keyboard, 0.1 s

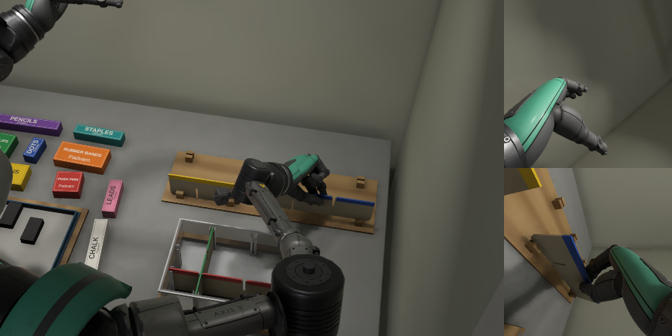R 151 1081 844, 66 75 -8, 18 -4 98, 0, tips 15 37 124, 24 52 126, 7 51 125, -10 41 60, -21 40 55. L -196 603 888, 98 -12 15, 17 23 -96, 96, tips 15 12 123, 21 -106 124, 4 -106 125, -13 -107 122, -28 -104 102. Camera 1158, 1 76 65, 100 -2 0

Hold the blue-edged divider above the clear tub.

R> r14
